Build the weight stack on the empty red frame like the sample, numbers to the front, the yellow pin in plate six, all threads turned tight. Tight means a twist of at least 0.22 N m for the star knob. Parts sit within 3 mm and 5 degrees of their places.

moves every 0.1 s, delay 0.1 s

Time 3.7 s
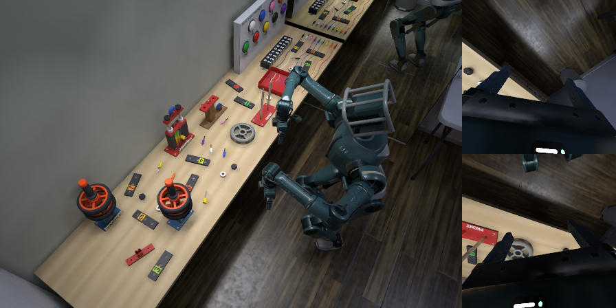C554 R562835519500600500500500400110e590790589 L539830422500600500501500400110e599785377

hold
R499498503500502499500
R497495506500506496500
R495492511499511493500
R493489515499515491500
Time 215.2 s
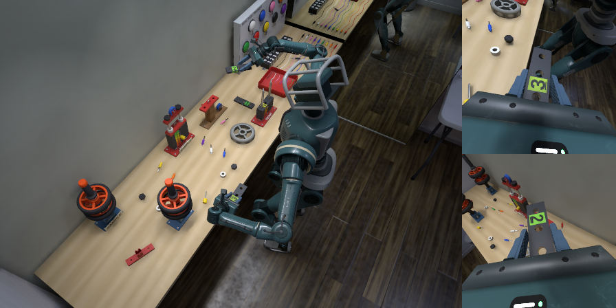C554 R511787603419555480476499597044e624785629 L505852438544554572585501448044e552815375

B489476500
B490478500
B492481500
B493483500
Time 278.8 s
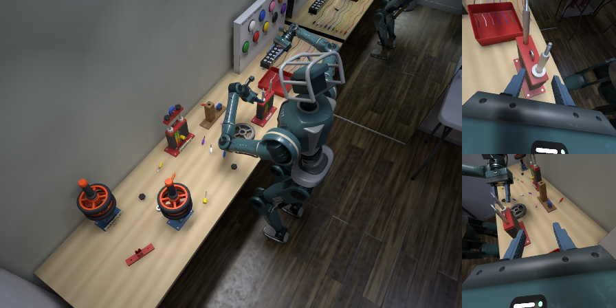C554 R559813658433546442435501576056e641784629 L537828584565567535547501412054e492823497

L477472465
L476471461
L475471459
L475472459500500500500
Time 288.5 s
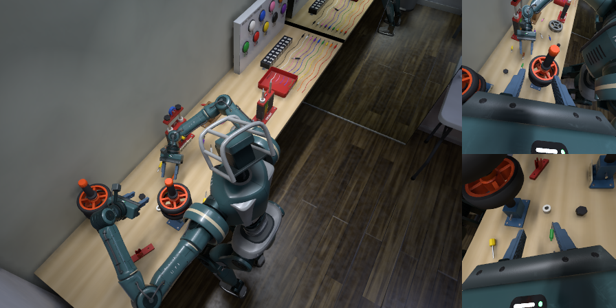C554 R416852459485564425402501520056e488786527 L409777396529563572592501462054e429781303

R475515460503493500500
R479513466502494500500
R485509475502496500500
R490506485501498500500
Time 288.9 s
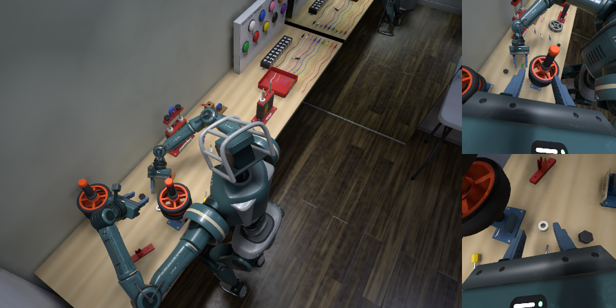C554 R405858441495567426400501508056e471792510 L409777396529563572592501462054e428782303

R495503493
hold
hold
hold
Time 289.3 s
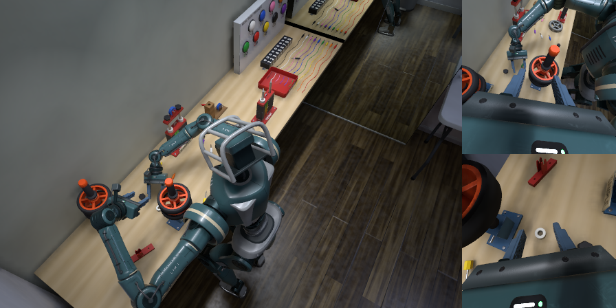C554 R403860436496568427400501506056e468794505 L409777396529563572592501462054e428782303

hold
hold
R500500501
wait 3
R501507497
R501516493
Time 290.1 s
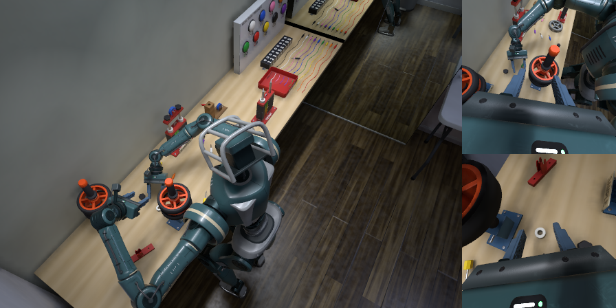C554 R403860437496568427400501506056e468794506 L409777396529563572592501462054e428782303

R502524490
R502528489500500501500
R502527492
R501524497
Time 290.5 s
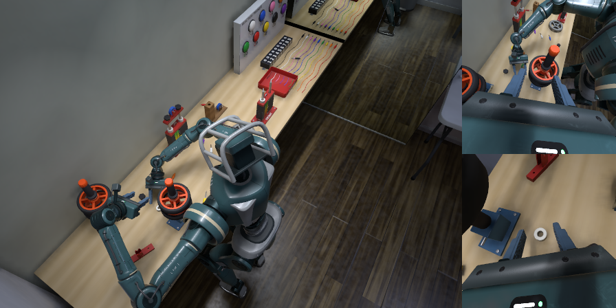C554 R404871432496568427400500506056e467802502 L409777396529563572592501462054e428782303

R500518500e499509494
R500512500
hold
R500502500
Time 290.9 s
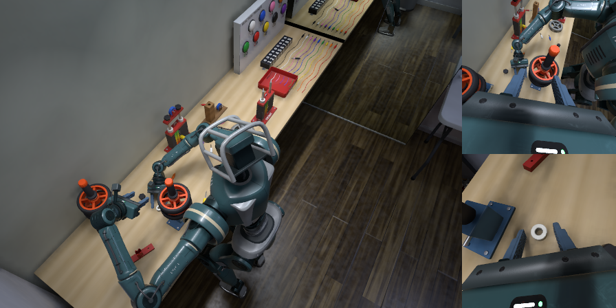C554 R404878432496568427400500506056e467805500 L409777396529563572592501462054e428781303

hold
hold
R499500500500500500462
hold
R500501500
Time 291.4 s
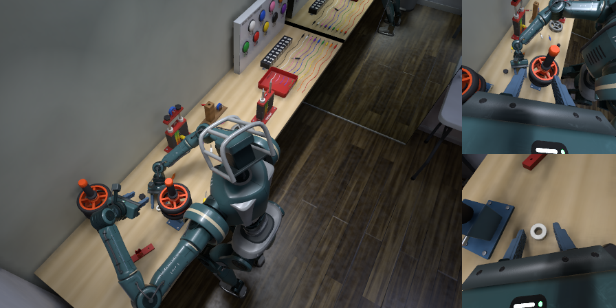C554 R404878432496568427400500506047e467806500 L409777396529563572592501462054e428781303

R500501500500500500460
R500500500500500500466
hold
hold
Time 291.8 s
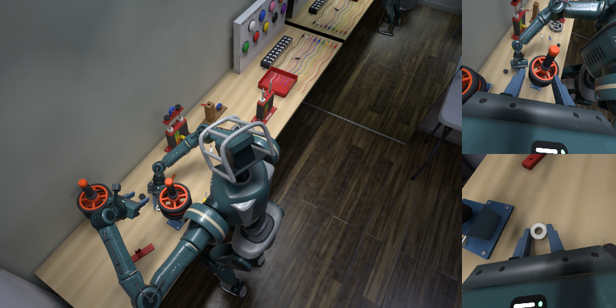C554 R404878432496568427400500506031e467806500 L409777396529563572592501462054e428781303

R500498500 L499501500
R500492500 L495507500500501500500
R500484501 L490515500500503500500
R499476503 L485525500499505500500
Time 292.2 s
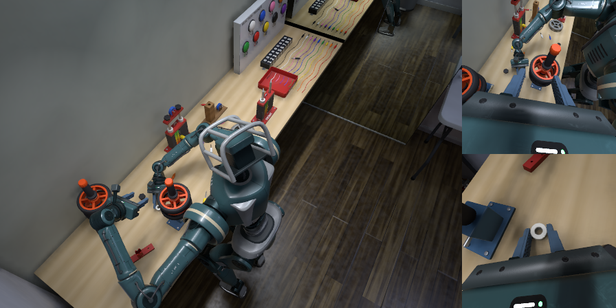C554 R404875432495568427400500506031e467803501 L407780396530563571592501460054e428782303

R499471505500502500500 L481533500499506500500
R498465513500504500500 L478543496499507501500
R499460523500505500500 L478549492498509501500
R502456531500506499500e516466525 L481551488498510501500
